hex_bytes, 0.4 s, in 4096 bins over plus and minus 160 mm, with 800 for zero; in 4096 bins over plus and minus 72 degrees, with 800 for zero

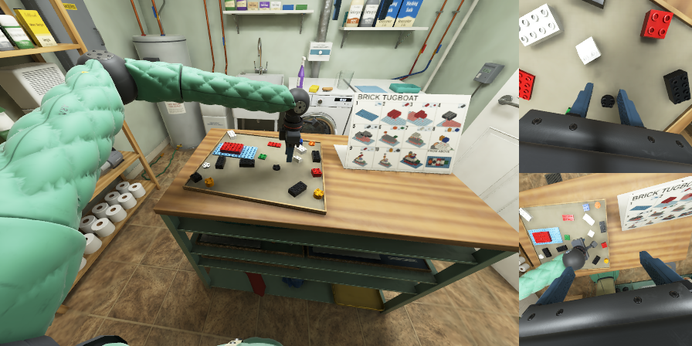R 264 -18 620, 0 100 0, 100 0 -8, 110. L 116 403 573, -1 100 0, -3 0 -100, 41. Camera 469, 0 65 76, 100 0 0

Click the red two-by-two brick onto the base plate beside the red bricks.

8017FF800800800800000BC69CC8357FF7FF7959FA
